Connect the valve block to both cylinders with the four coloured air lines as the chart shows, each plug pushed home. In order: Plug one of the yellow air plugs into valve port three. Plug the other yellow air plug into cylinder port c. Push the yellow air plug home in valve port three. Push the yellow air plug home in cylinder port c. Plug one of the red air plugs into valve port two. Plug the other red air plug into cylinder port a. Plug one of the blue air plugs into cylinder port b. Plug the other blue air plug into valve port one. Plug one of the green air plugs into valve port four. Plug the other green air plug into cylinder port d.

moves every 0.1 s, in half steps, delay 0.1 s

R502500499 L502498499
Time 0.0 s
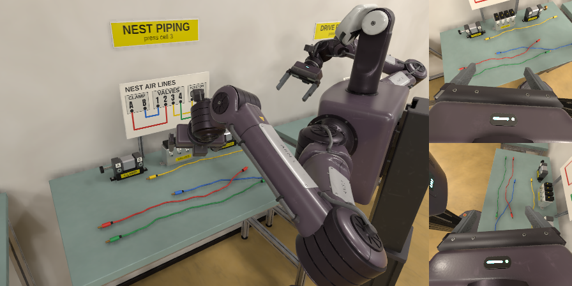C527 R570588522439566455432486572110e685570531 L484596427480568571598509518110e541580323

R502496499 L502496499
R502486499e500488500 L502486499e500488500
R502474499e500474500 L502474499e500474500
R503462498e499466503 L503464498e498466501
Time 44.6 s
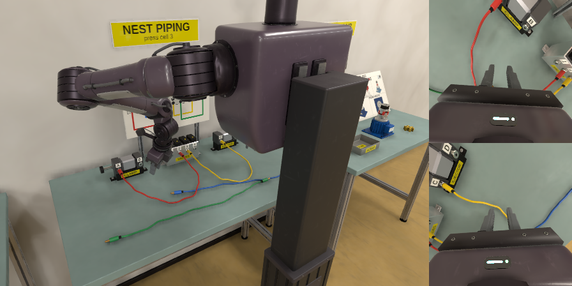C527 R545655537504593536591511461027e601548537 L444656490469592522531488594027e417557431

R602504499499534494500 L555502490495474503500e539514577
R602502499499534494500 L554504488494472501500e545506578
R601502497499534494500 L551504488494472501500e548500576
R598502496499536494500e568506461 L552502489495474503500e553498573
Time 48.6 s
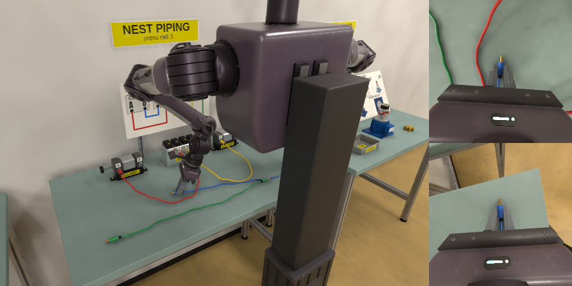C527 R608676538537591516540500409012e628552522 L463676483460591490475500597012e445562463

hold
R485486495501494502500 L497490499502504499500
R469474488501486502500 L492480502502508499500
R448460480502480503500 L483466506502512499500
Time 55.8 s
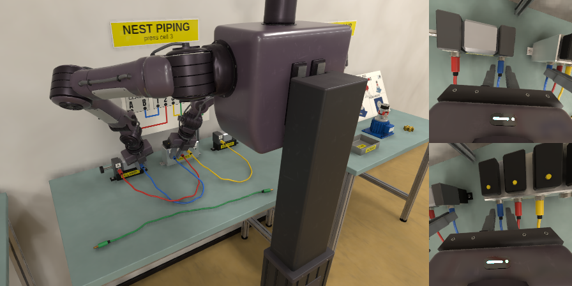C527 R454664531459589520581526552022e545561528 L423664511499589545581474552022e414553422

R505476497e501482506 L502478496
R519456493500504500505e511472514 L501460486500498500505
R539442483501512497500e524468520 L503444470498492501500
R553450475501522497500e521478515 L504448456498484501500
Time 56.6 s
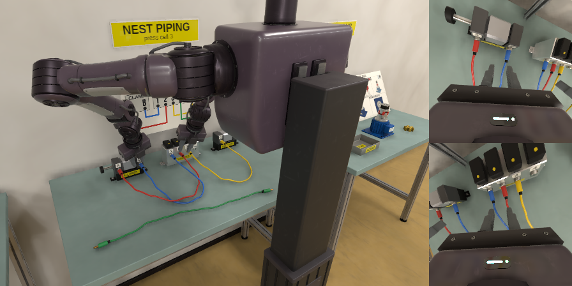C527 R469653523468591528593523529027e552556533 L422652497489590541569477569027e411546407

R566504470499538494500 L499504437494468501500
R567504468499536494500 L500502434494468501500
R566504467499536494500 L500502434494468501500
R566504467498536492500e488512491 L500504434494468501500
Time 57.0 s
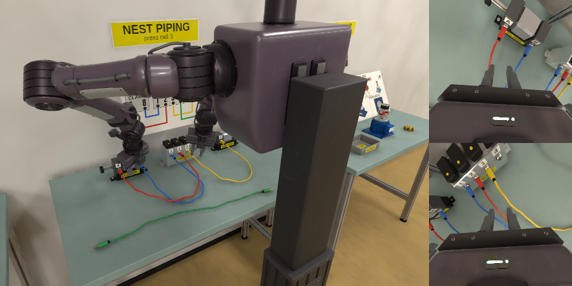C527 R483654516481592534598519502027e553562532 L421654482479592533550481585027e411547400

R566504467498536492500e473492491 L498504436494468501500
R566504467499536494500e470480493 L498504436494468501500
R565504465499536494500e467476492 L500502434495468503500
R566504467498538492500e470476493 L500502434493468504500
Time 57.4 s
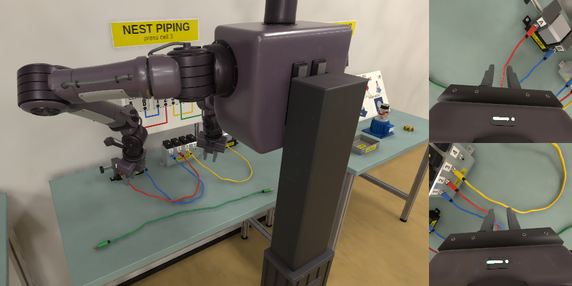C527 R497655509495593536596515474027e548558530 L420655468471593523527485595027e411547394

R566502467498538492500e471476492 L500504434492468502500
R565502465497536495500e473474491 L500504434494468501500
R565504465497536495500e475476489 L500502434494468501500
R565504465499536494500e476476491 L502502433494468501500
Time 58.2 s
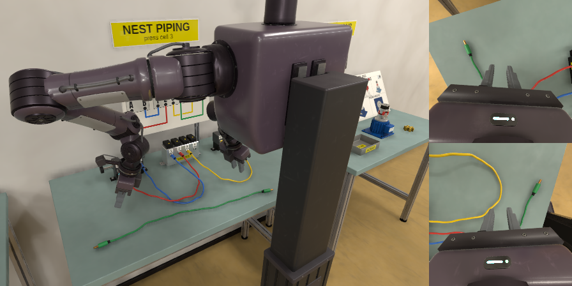C527 R525656494522594528567506426027e537548526 L419656438464593497478494597027e413548387

R563504464499536494500e490488495 L503506435494468501500
R562510467497536495500e503502501 L500512439492470502500
R561520473497536495500e522522513 L495520442492470502500
R550526482497530495500 L493524457495474503500
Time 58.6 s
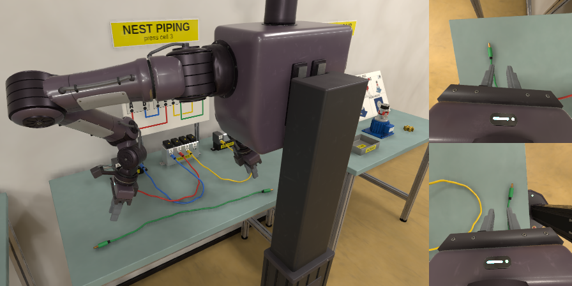C527 R539658486532593519544502410027e538549526 L419659425465592484455499589027e414548385

R534528491498522497500 L494524475498482501500
R520522498499514498500 L495518489498490501500
L499508494
R503502498 L502500499500498500500
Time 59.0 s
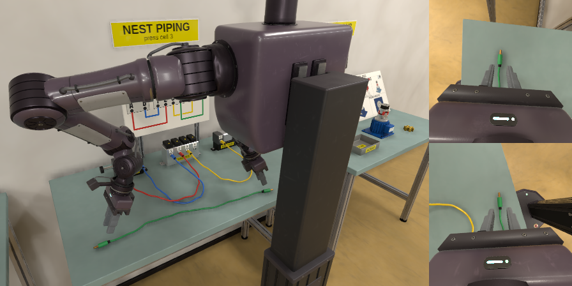C527 R545664485537592512531500405027e541553528 L417664420466591478445500583027e413550386

R503500498500500500500
hold
R503504501 L502504499
R507514503 L498514497
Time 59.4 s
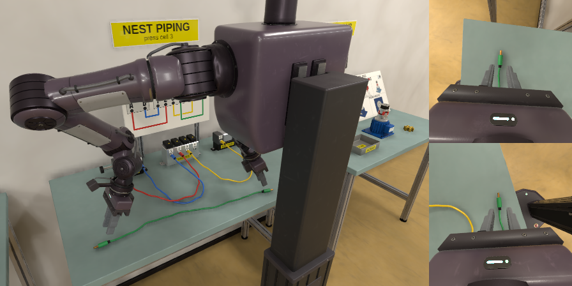C527 R545664484537592512530500405027e541553528 L417664419466592478444500583027e413550386

R513526506 L493524492
R517534508 L492532491500498500500
R518534506 L492532491
R515532505500500500500e520532502 L492530491
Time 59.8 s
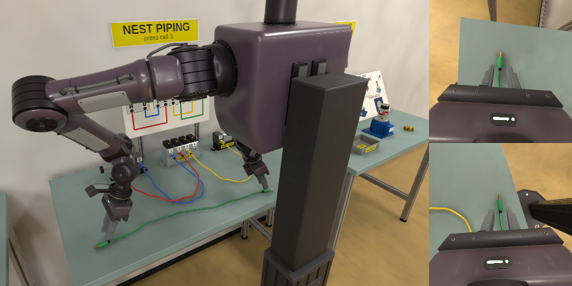C527 R547670486537592512530500405027e543558528 L415670418467592477443500582027e413552388

R514528503e526534505 L493526492
R514522503 L494520494
R511514503 L497512495
hold
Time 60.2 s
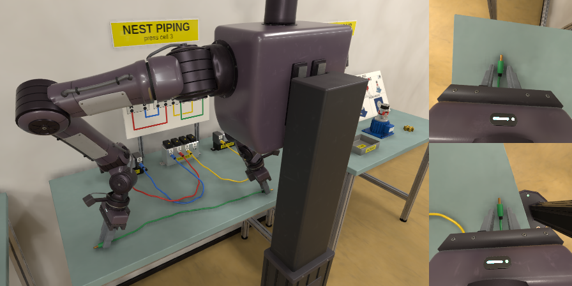C527 R550676487537592512531500405027e547563528 L413676417467592477443500582027e413554389

R502500499
hold
R502500499500500500473 L503498501500500500473
hold
hold
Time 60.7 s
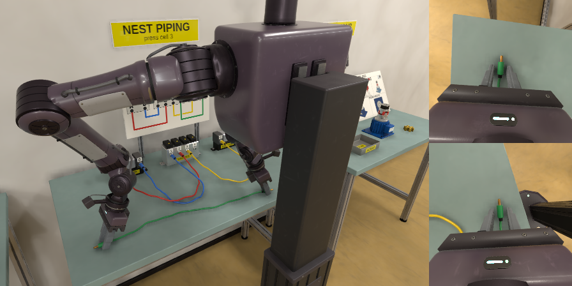C527 R550676487537592512531500405027e547563528 L413676417467592477443500582027e413554389

hold
hold
hold
hold
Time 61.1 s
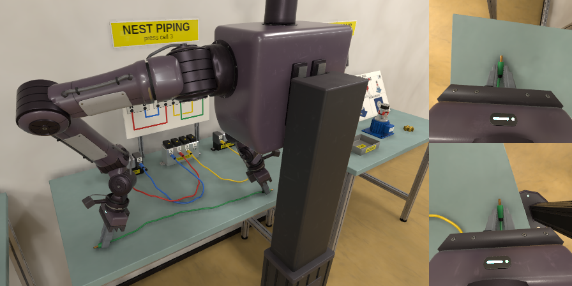C527 R550676487537592512531500405012e547563528 L413676417467592477443500582012e413554389

hold
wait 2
R502482503500496500500 L505484504500502500500
R501462509501492502500 L509464511502506499500
R499440517501486502500 L514442519503512501500
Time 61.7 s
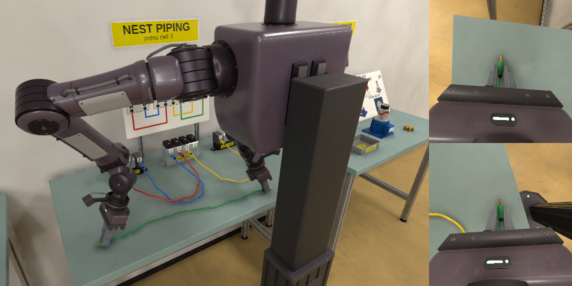C527 R550672488536592513533500406012e547560529 L413673418467592479445500584012e414552387

R498424524502480503500 L519426528503516501500
R497420534500474504500e508424516 L524420539503520501500
R498428543500468504500 L531420551504522500500
R497442549503466505500 L540430562504526500500
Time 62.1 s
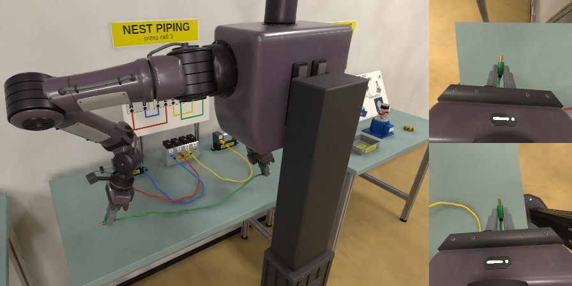C527 R549655495530593520551502414012e549545533 L418656427464592487458497591012e414547382

R494454553503464505500 L546444573504530500500
R494466553503464505500 L551462581504534500500
R494474553503466505500 L556474585506534499500
R494480553501466506500 L560484588506532499500
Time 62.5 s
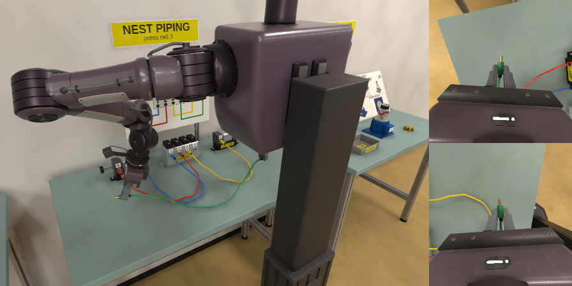C527 R547647507520594529573506431012e557533536 L429647444463593500482493598012e412549395

R494484553501464506500e565472514 L560488588506534499500e497498600
R494488553502464508500e582488516 L562490587506534499500e500488600
R496490551502466508500e595496515 L562488587506534499500e506482599
R494492553501466506500e606500508 L562488587506532499500e513488590
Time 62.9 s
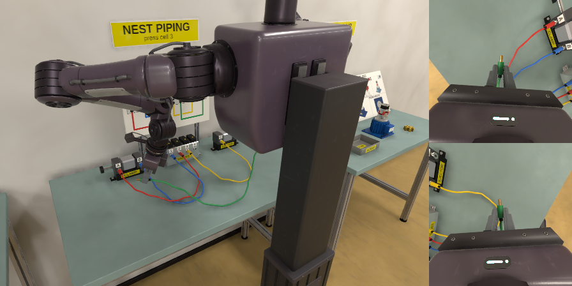C527 R545644519506594534588511453012e574529539 L443645464466593513508489599012e412547417

R494492553503464505500e612504500 L559490586506532499500e519496577
R493490551503464505500e616506491 L561490585506534499500e521500569
R492490549501464506500e615508482 L560488583506534499500e521500562
R492490552501464506500e612512472 L559488586508534498500e526498554
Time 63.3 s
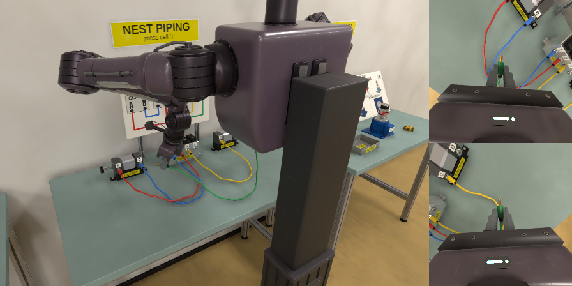C527 R544643531493593535597515479012e599530537 L456642483472593525533485593012e417547434

R493490551503464505500e601520467 L559490586508534498500
R492490549504464507500e588518463 L561490585508532498500
R490494548502464508500e574520464 L560490583506532499500e526514543
R489498551503464505500e556526469 L558494584506534499500
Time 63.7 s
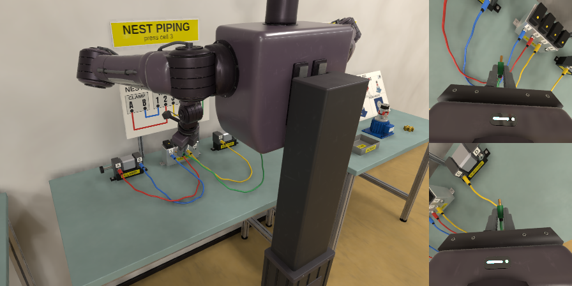C527 R542641543479592533598520506012e619535529 L470640503480591536555480581012e423548445

R490504553503464505500e540528478 L554502584506534499500
R488514554501464506500e524524485 L546518584506530499500
R485524556503464505500e505526497 L539536579506528499500
R481542558503466505500 L528554574506524499500
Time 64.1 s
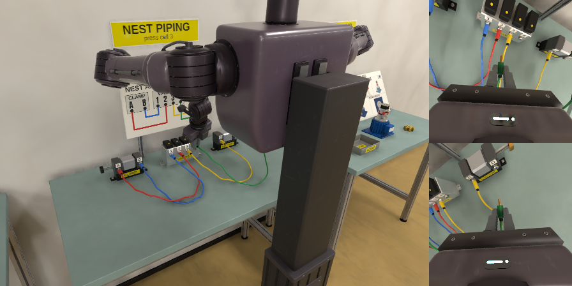C527 R540645556468591527592523532012e625541525 L481645522490590543573477565012e430550454

R479558557501470506500 L517566567505520497500
R479568550502476503500e454538525 L509568558503516498500
R480568540502482503500e453540524 L505564546504512500500
R487552524501490502500 L503548531504508500500
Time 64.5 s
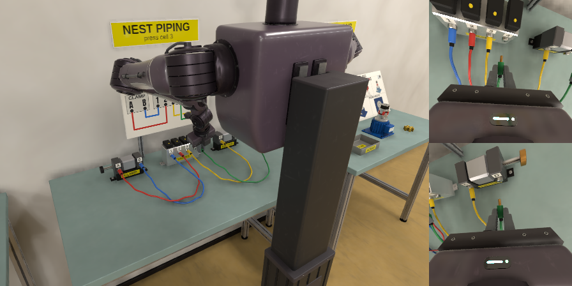C527 R535660568460589521583526549012e616547531 L484659537497589546580475554012e438558460

R490532515503494501500 L501532518502506499500
R496514505 L499512505
R501502497500498500500
R500496496
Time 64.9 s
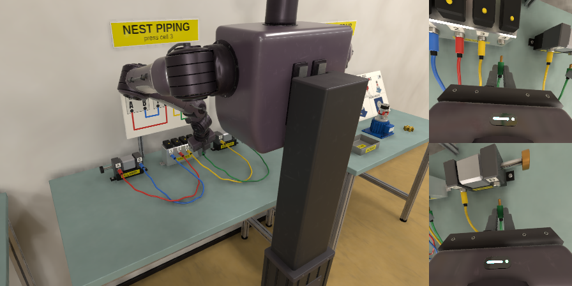C527 R534664571459589521581526552012e612550532 L485664539499588547582474552012e440560461

hold
L499500498
hold
R498498497
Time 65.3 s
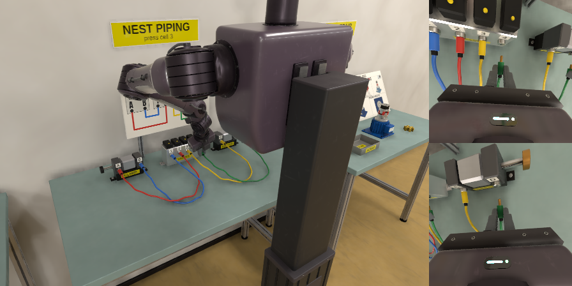C527 R534664571459589520581526552012e612550532 L485664540499589546581474552012e440561461

R497498495
L500498496
hold
hold
R491496505496500498500 L491500505497500499500
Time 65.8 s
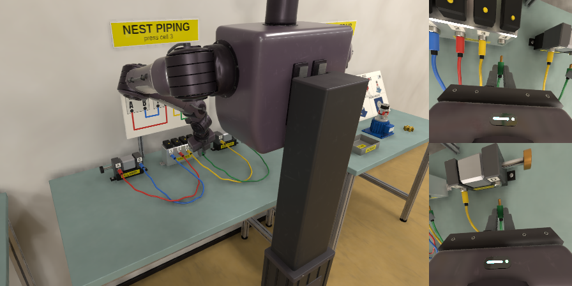C527 R534664570459589520581526552012e612550532 L485664539499589546581474552012e440561461

R483496515495500496500 L484500512496502498500
R482496520496500498500 L484498517
R484498519 L484498517499500498500
R488498514 L489496513
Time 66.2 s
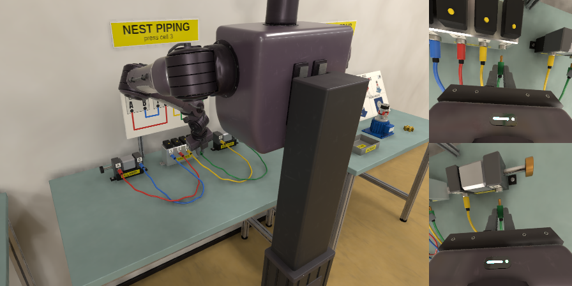C527 R530664574460590518582526551012e607550535 L482664543500589545582474552012e441561462

R493496511 L492496510
R493496511 L492496510
R488496512 L489498513
R487496517 L487498517
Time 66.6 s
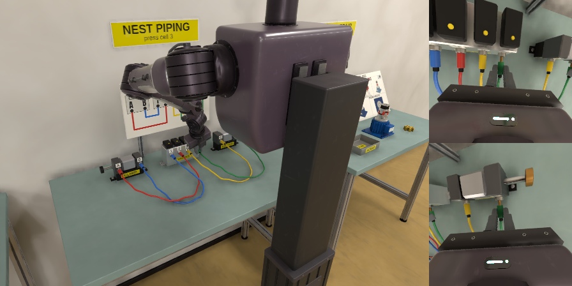C527 R529664577460590517582526551012e604551535 L480664545501590544582474552012e443561462

R483498522503500501500 L485498521
R483498522 L483498522
R481498523 L482498525
hold
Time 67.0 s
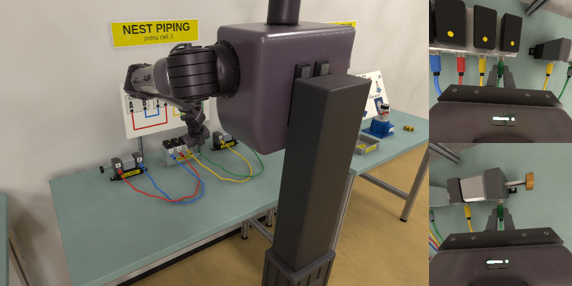C527 R528664578461591516582526552012e601552536 L479664547502590543582474552012e445561463

R488498514 L488498514
R495496503 L494498506
R501496495 L501498495
R502496492 L502498492
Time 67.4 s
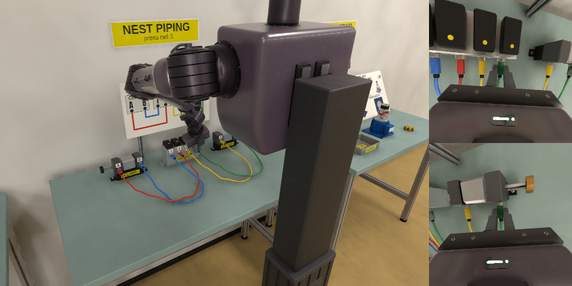C527 R528664579461590517582526552012e603551536 L479664547501590544581474552012e443561463

hold
hold
hold
hold
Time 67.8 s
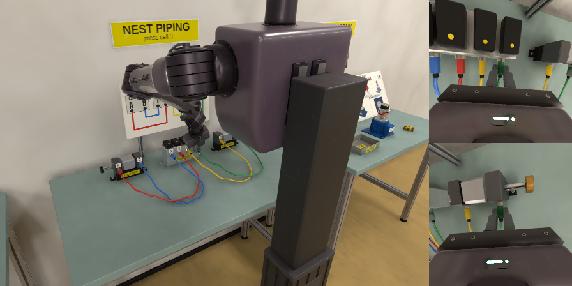C527 R528664579460590518582526552012e604551536 L479664547501590544581474552012e443561462

R500496493500500500510 L500498493500500500510
hold
hold
hold
hold
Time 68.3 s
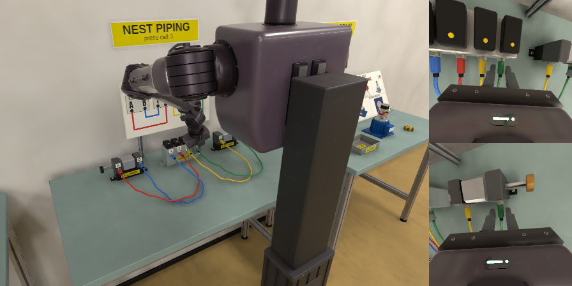C527 R528664578460590518582526552022e604551535 L479664547501590544581474552022e442561462

L500498500
R502492499 L499492498
R505478497 L499478494
R509460492502500499538 L500460484501500502538e487472498
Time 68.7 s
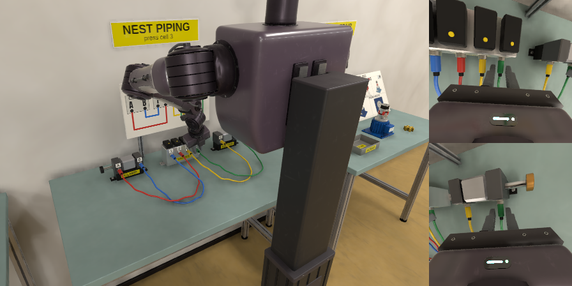C527 R528663578460590518582526552022e605550535 L479663547501590544581474552022e442560462

R518442487 L502442476
R530432477503500498500 L505434462499500503500
R545434466506500494500 L510436443497500507500
R554440458506500491500 L514440431495498510500
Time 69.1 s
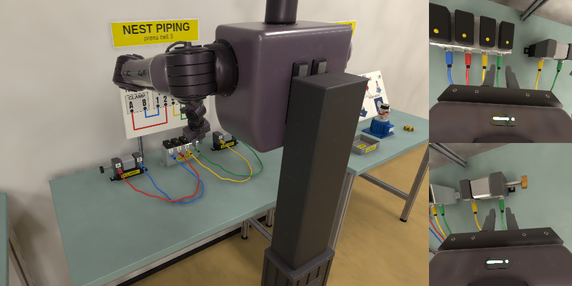C527 R533650575462590520582523552031e617543530 L480651540499590544582476552024e435551459

R559446455508500490500 L515444425494498513500
R559450455509500492500 L515450428496500512500
R554456458509500492500 L513458433496500512500e499474503
R541466468506500491500 L510466447496498509500e507476508
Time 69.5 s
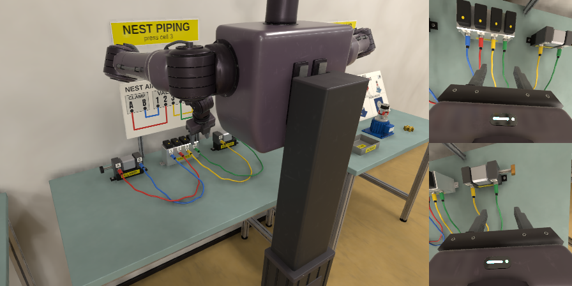C527 R546639566467591526583515553060e632541519 L483639525490591541584485553060e433544457

R527476479504500495500 L506476464497498507500
R513486487 L503488477
R503494493 L501494490
hold
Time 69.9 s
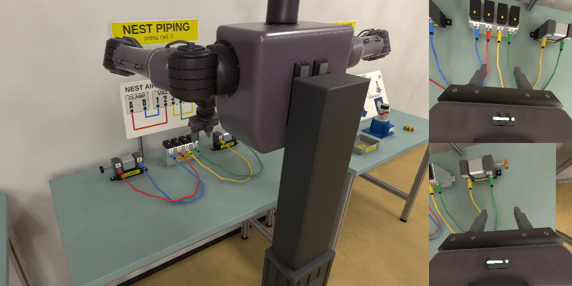C527 R552634562470591528584511554060e636541515 L485634518486591540584489554060e433542458

hold
hold
hold
hold
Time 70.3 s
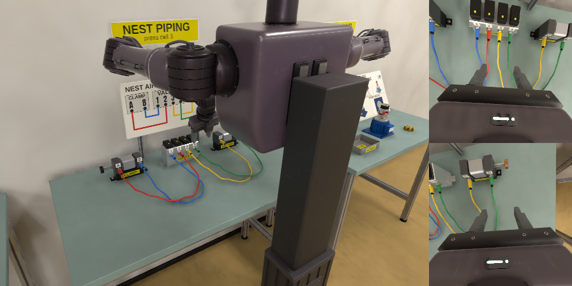C527 R552634562470591528584511554060e636541515 L485634518486591540584489554060e433542458

R502496496 L499500494
L499500494
R500498496
hold
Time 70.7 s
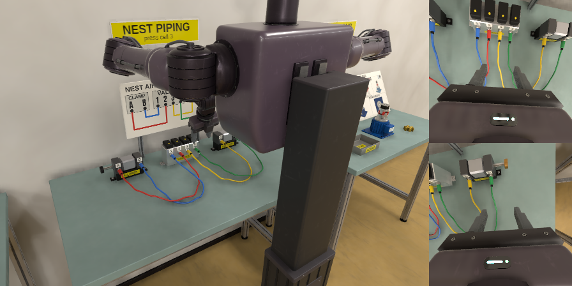C527 R552634561470591528584511554060e637541515 L485634517486591540584489554060e433542458

hold
hold
hold
hold
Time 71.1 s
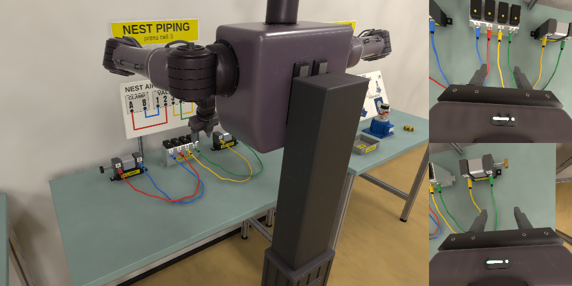C527 R552634561470591528584511554060e637541515 L485634517486591539584489554060e433542458

hold
hold
hold
hold
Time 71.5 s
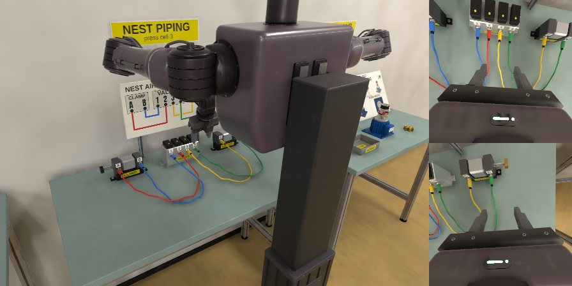C527 R552634561470591528584511554060e637541515 L485634517486591539584489554060e433542458

done
